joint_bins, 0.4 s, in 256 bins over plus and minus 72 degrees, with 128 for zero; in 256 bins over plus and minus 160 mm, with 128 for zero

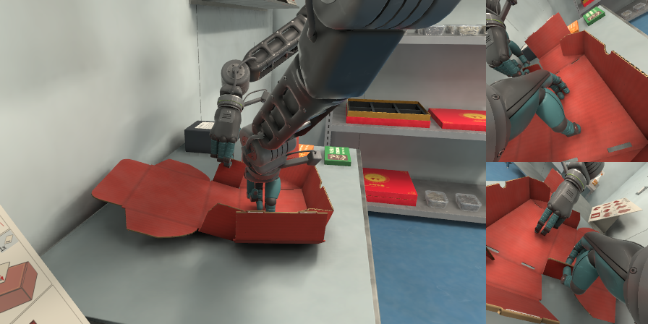R joints -35 21 -22 101 -132 41 95, 162 -112 922, 10 1 -100, 13 99 2, 0, tips 17 37 106, 19 51 109, 7 44 68, -10 40 60. L joints -10 32 -71 88 21 -20 -28, 73 31 874, 0 0 -100, -10 100 0, 69, tips 16 -3 124, 25 -90 125, 6 -83 124, -10 -40 65. Torso joints 709. Base. Camera 106 733 1254, 2 -94 -35, -100 -2 0

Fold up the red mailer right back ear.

111 127 124 126 141 86 114 0 128 129 127 128 128 128 128 128 126 128 129 127 128 128 128 128 128 128 128 143 128 128 128 128 128 128 128 128 128 128 128 128 128 128 128 128
